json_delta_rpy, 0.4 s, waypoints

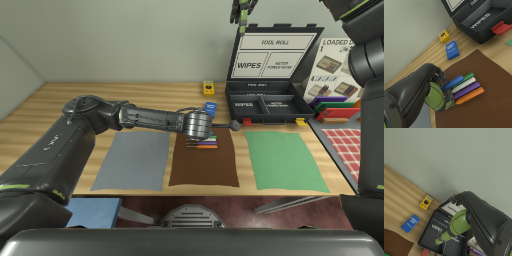R 599 -139 371, 0 0 -100, 100 0 0, 96, tips 15 -12 123, 21 106 124, 4 106 125, -13 107 122, -28 104 102. L 417 -31 50, 2 -1 -100, -100 0 -2, 4, tips 17 -33 106, 18 -59 108, 7 -44 64, -10 -42 58, -22 -41 52. Base. Head 0 52. Camera 98 -1 505, 61 0 -79, 0 -100 0

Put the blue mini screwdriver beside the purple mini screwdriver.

{"right": {"position": {"x": 0.1, "y": -0.6, "z": -0.6}}, "left": {"position": {"x": -5.2, "y": -23.6, "z": -33.6}, "rotation": {"roll": -0.1, "pitch": -0.1, "yaw": -0.2}, "grip": 0.01, "thumb": {"thumb_x": -0.9, "thumb_y": -1.0, "thumb_z": -0.2}, "index": {"index_x": 1.0, "index_y": 4.0, "index_z": -2.0}, "middle": {"middle_x": 0.0, "middle_y": 0.5, "middle_z": 0.7}, "ring": {"ring_x": 0.3, "ring_y": 0.2, "ring_z": 0.3}, "little": {"little_x": 0.5, "little_y": 0.5, "little_z": 0.2}}, "base": {"forward": -0.1, "left": 0.0, "turn_left": 0.0}}
